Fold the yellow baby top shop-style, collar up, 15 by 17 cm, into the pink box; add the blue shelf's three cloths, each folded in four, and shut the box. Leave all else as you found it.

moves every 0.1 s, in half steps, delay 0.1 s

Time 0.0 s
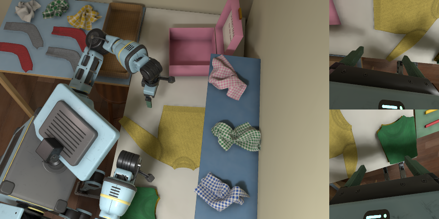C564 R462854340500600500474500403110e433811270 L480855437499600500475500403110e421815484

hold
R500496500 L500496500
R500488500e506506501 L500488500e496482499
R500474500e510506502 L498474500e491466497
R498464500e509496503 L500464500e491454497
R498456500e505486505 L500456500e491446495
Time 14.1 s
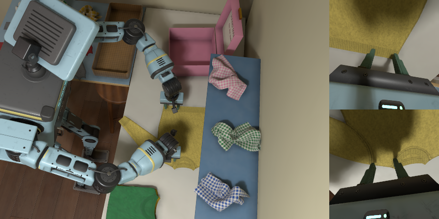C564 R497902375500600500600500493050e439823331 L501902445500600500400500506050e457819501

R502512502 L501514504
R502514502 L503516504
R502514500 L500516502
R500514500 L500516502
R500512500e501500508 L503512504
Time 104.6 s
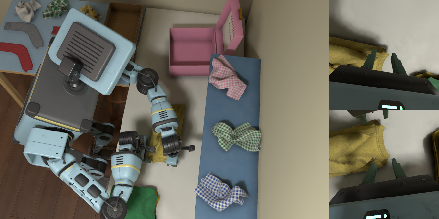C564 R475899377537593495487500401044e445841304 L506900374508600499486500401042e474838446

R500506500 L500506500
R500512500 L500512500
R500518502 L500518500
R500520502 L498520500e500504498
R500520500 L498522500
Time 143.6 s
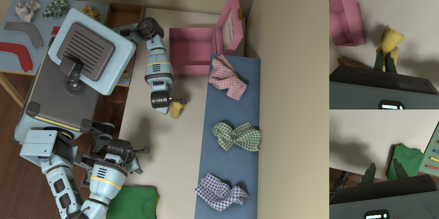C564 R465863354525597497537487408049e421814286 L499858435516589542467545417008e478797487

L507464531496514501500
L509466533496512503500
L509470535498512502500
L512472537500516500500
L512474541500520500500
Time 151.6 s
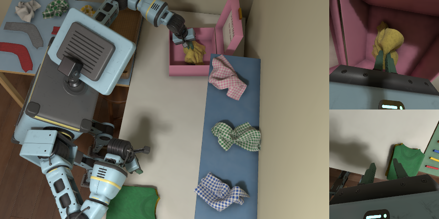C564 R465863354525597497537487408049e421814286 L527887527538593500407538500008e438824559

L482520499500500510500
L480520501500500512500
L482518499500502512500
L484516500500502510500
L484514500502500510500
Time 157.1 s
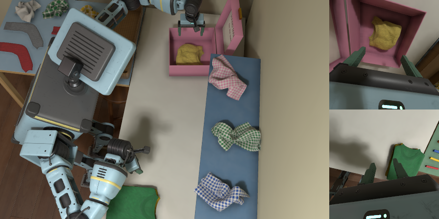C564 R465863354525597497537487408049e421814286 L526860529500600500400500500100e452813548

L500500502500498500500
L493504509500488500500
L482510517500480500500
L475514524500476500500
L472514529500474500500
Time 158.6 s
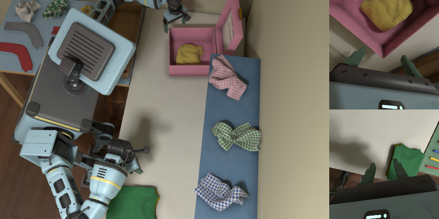C564 R465863354525597497537487408049e421814286 L505871550500600500417500444100e431822562

L479512521498474500500
L484508517500476500500
L491504507500486500500
hold
hold
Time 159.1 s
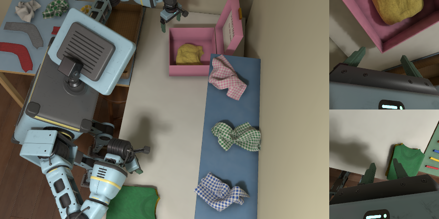C564 R465863354525597497537487408049e421814286 L501873554500600500429500429100e425824564

hold
L505500491500488500494
L511498482500474500489
L514496474500470500500
L515496467500470500494
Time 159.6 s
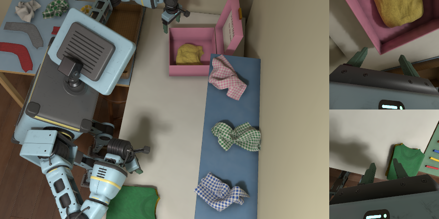C564 R465863354525597497537487408049e421814286 L502873551500600500438500421089e426824563

L517496465500470500500
Re498500500 L521496462500470500495e527484490
L520496460500470500500
L522494460500472500495
L520496460500472500500
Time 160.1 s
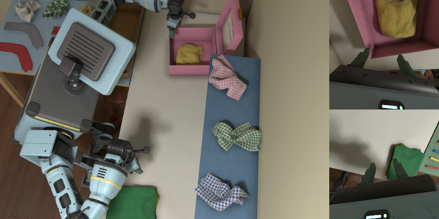C564 R465863354525597497537487408049e421814286 L508871540500600500465500406073e434821560

L519496463500470500494
L517496465500470500500
L516496469500470498495
L514498476498470498500
L511500480498472500500
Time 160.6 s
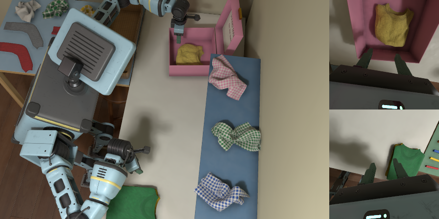C564 R465863354525597497537487408049e421814286 L513871532500600500493500400062e440819557

L508506487500484500500
L504516489
L505530491500500500500
L505540493
L503548493e504506497
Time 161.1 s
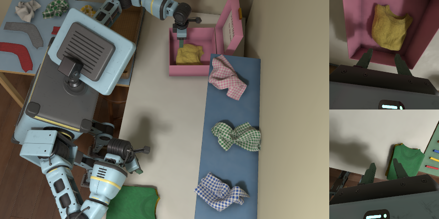C564 R465863354525597497537487408049e421814286 L514876529500600500500500400062e443820556

L503554493e506506497
L503554493e508508497
L503552495
L503544495
L503538493
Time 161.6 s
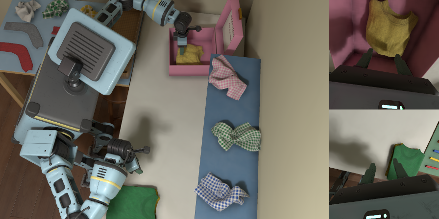C564 R465863354525597497537487408049e421814286 L515890527500600500500500400062e445822555

L505528491
L505520491
L507514493
L507514493
L507512491
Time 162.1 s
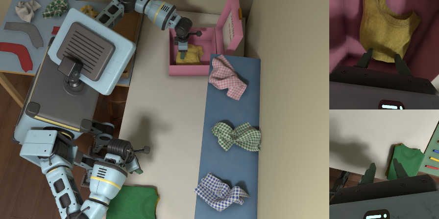C564 R465863354525597497537487408049e421814286 L516895525500600500500500400062e447824554

L505512491
L505512493
L505512495
L505512495
L503514495
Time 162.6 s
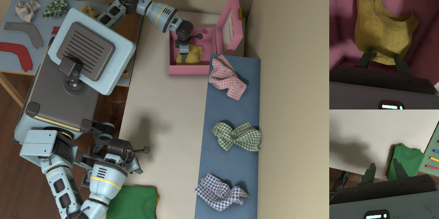C564 R465863354525597497537487408049e421814286 L518899523500600500500500400062e449825552

L503516495
L503516495
L504516497
L504514497
L504510497
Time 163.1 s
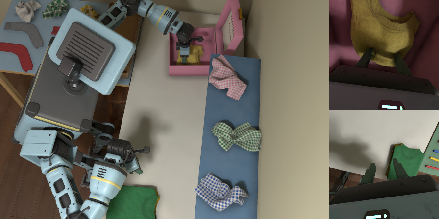C564 R465863354525597497537487408049e421814286 L519903522500600500500500400062e451826551

L502510498498500500506
hold
hold
L500506502500500500500
L500506502500500500507
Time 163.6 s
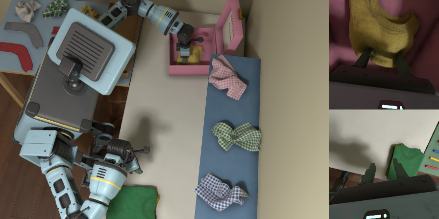C564 R465863354525597497537487408049e421814286 L519903522500600500500500400068e451826550

L500508502
L501506504498500500507
hold
L499506506498500500507
hold
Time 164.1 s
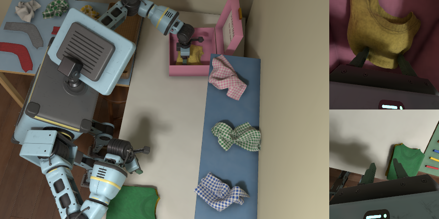C564 R465863354525597497537487408049e421814286 L519903522500600500500500400088e451826550

L499504506500500500507
hold
hold
L500504502
hold
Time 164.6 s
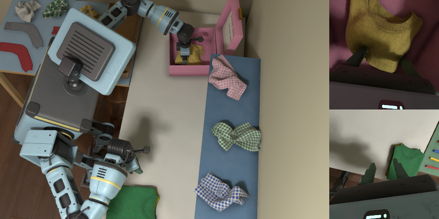C564 R465863354525597497537487408049e421814286 L519904523500600500500500400096e451827551

hold
hold
hold
hold
hold
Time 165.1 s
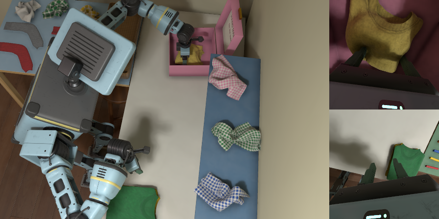C564 R465863354525597497537487408049e421814286 L519904523500600500500500400096e451827551

hold
hold
hold
hold
hold
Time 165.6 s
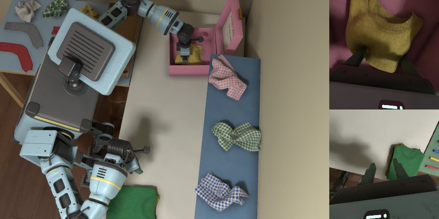C564 R465863354525597497537487408049e421814286 L519904523500600500500500400096e451827551

hold
hold
L498494502
L498484502e496488503
L500474502
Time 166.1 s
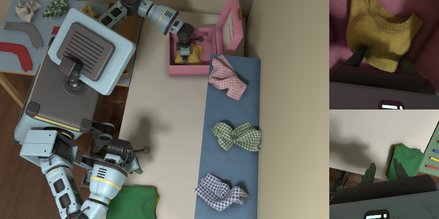C564 R465863354525597497537487408049e421814286 L519902523500600500500500400096e451826551

L500466500
L500462500
L500460500
L498460500
L500458500500500500503
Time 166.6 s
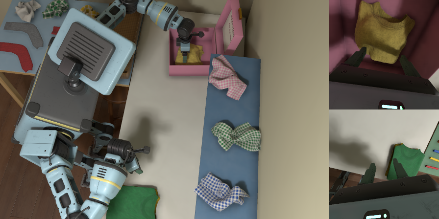C564 R465863354525597497537487408049e421814286 L519892523500600500500500400096e449823552

L500456500
L500450502
L503444506
L503440508500500500503e498478498
L505440507e501474496
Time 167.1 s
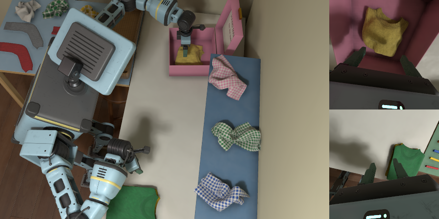C564 R465863354525597497537487408049e421814286 L519878524500600500500500400102e448819552

L505440507
L503444508
L503448508500500500503
L503458508
L503468506
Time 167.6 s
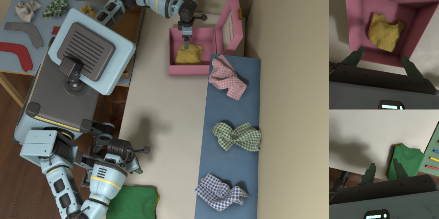C564 R465863354525597497537487408049e421814286 L521864526500600500500500400105e448814551

L502482502
hold
hold
hold
L501506504500514500496
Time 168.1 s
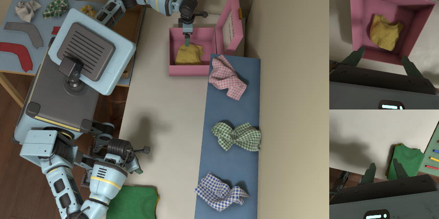C564 R465863354525597497537487408049e421814286 L521861526500600500500500400105e448814551

L503508506500530500492
L503510510502536500500
L503510510502534500496
L504510512500534502500
L504510512500534502496
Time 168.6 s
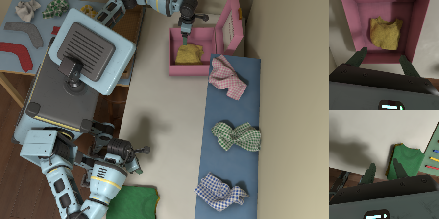C564 R465863354525597497537487408049e421814286 L522864528500600500474500404093e448815551

L504512514500534500500e500496500
L504514514500536500496e498496500
L504512516500536500500e496506503
L504514516500534500496e498508502
L506514515500534500500
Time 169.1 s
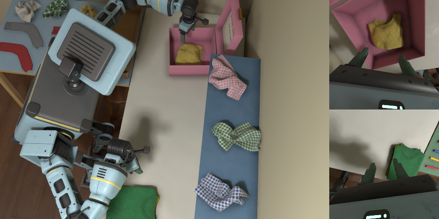C564 R465863354525597497537487408049e421815286 L523867532500600500444500417081e449816551

L504516516500534500496
L504516516500534500500
L504516516500534500496
L506518513502536500500
L506518513502534500496
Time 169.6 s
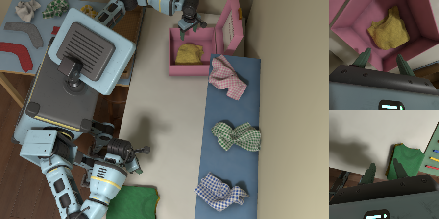C564 R465863354525597497537487408049e421814286 L524872537500600500418500443073e449818552

L504518514500534500500
L504520512500534500495
L503522510500534500500
L503520510500534500496
L503522508500536500500
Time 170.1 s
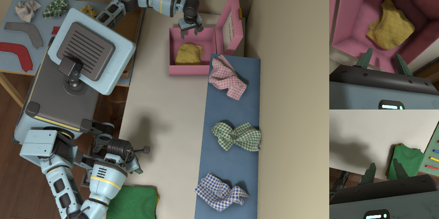C564 R465863354525597497537487408049e421814286 L525877540500600500405500468060e449820551

L503522506500536500496e502502500
L503524504500534500500e502500502
L501526504500532500500
L500530502500520500500
L500534500
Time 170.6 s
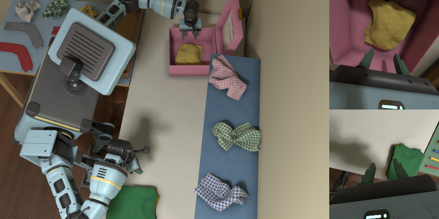C564 R465863354525597497537487408049e421814286 L525883541500600500400500499056e450821551

L500542500
L500546500
L502544498
L502538498
L500530498
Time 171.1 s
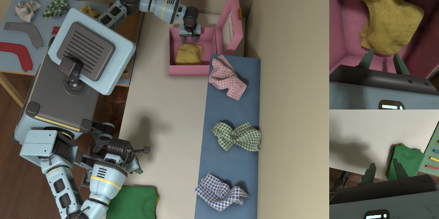C564 R465863354525597497537487408049e421814286 L526895541500600500400500500056e451825551

L500524498
L499522496
L501520496
L501518494
L499518494
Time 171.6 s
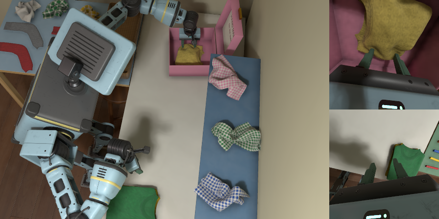C564 R465863354525597497537487408049e421814286 L526901540500600500400500500056e452828550

L499516496e504500497
L501514496e505496495
L502510498
L500510498
hold
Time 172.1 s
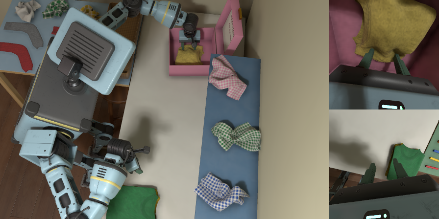C564 R465863354525597497537487408049e421814286 L526904539500600500400500500056e453827549

hold
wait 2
L500494500
L500484500
L500474502
L498466502
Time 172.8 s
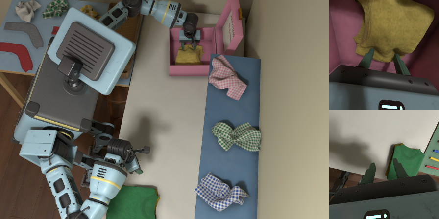C564 R465863354525597497537487408049e421814286 L526902539500600500400500500056e452827550

L498462500
L500460500
L502458500
L500456500500500500510
L499454496
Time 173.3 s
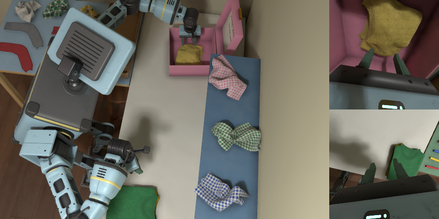C564 R465863354525597497537487408049e421814286 L526891539500600500400500500056e450824551

L501450492500500500520
L502444484
Re500502500 L503440479500500500530e505474493
L504438475
L504438471500500500528
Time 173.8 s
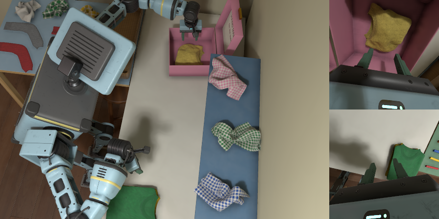C564 R465863354525597497537487408049e421814286 L526877535500600500400500500074e451818550

L504444471
L502450473502500500510
L503458479
L502468484500500502500
L501482492
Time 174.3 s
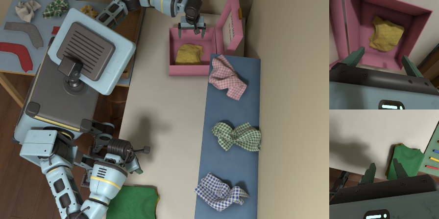C564 R465863354525597497537487408049e421814286 L527863528500600500400500500105e453814548

hold
hold
L501504494500486500494
L502506486500472500489
L501508482500466498500
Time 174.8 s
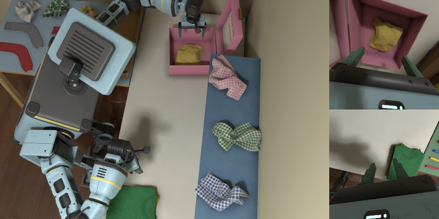C564 R465863354525597497537487408049e421814286 L527862527500600500400500496103e453814547

L501508480500464498494e505492495
L501508480500464500500
L500506476498466500494
L500510474498466500500
L502510473500466500494
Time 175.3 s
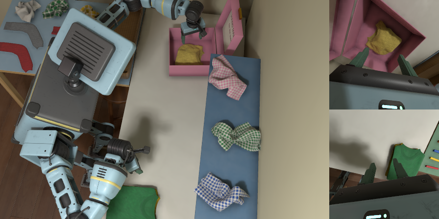C564 R465863354525597497537487408049e421814286 L527864521500600500408500461082e455813546

L502510471500466500500
L501510469500466500495
L501512469500466500500
L501512469500464500494
L501512469500464498500
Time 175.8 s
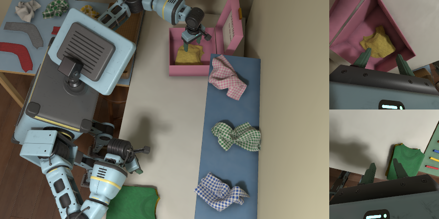C564 R465863354525597497537487408049e421814286 L528867514500600500423500436071e457814544

L501510469500466498494e509496491
L500510472498466500500e509496491
L502510471498466500494e510494488
L502512471500466500500
L500510474500466500495
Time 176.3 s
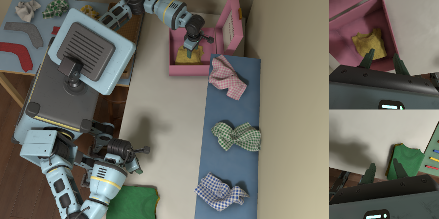C564 R465863354525597497537487408049e421814286 L528870505500600500451500413053e461813540

L500510476500464500500
L501508478498464500494
L501506480498466500500
L502506484500466500494
L500506486500466500500
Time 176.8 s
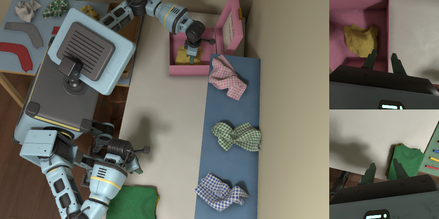C564 R465863354525597497537487408049e421814286 L528872499500600500478500402042e462814538

L500504490500468500500
L499502494500480498500
hold
L500500500
hold
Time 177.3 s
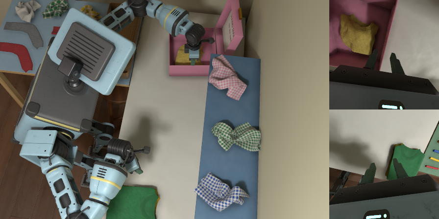C564 R465863354525597497537487408049e421814286 L528873497500600500500500400036e463814538

L500502500
L500512500
L500524498
L501534496e505506495
L501538496e505504495
L501536496e507510495
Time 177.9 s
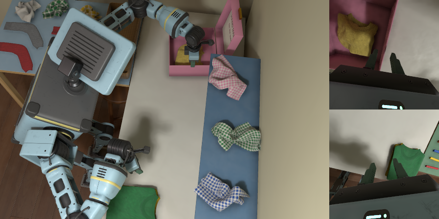C564 R465863354525597497537487408049e421814286 L529879496500600500500500400036e464815537

L499536496
L500530498
L500518500
L500510500
hold
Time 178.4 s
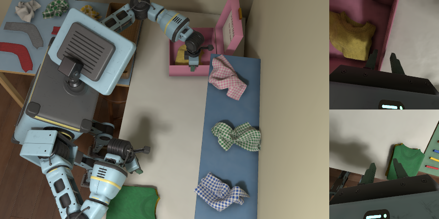C564 R465863354525597497537487408049e421814286 L529886496500600500500500400036e465818537

hold
L500500500500500502493
hold
L500500500500500500500
hold
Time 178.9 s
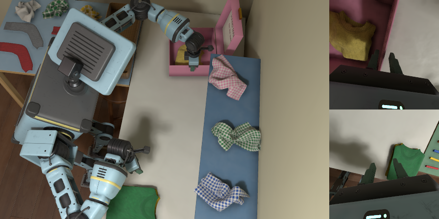C564 R465863354525597497537487408049e421814286 L529886496500600500500500400029e465818537

hold
L500500500500500500493
hold
L500500500500500500493
hold
